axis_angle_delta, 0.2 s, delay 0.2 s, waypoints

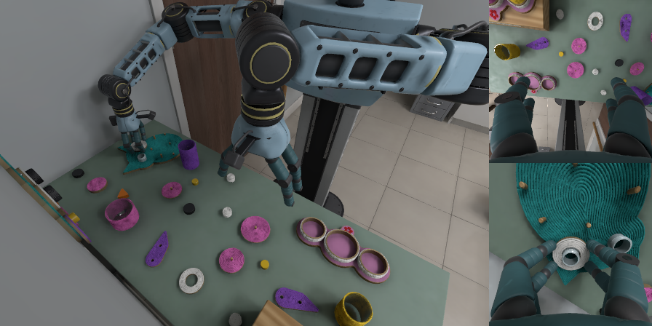R 405 -544 26, 0 0 -100, 76 64 0, 41, tips 19 -28 130, 19 30 131, -19 30 131, -19 -29 131. L 534 2 281, 0 0 -100, 0 -100 0, 112, tips 19 66 131, 19 -66 131, -19 -66 131, -19 66 131. Base. Camera 800 126 618, -60 -35 -72, -50 87 -1

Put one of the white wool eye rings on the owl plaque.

right position: 0.0 0.0 0.8; gripper: 5.1; thumb: 0.0 -0.5 0.0; index: 0.0 0.5 0.0; middle: 0.0 0.5 0.0; ring: 0.0 -0.5 0.0
left position: 0.0 0.0 0.0; rotation: -0.72 -0.69 0.00 0.1
base: 0.1 0.1 0.0
